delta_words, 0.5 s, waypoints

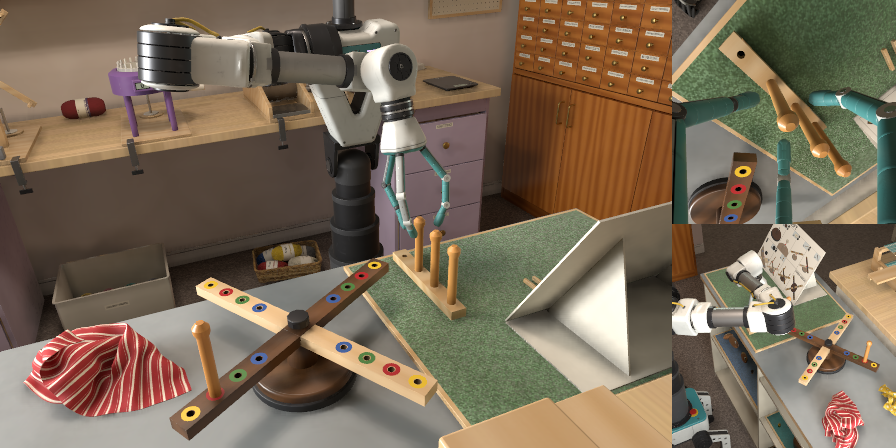R 130 462 879, 16 97 -20, 60 -26 -76, 59, tips 0 -35 200, 31 18 200, -32 18 200. Base. Camera 588, -3 46 89, 100 6 0

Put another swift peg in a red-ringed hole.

R right 1 down 40 near 1 tipaway 0 close 43t500519500i483491500m518489500 B500500500
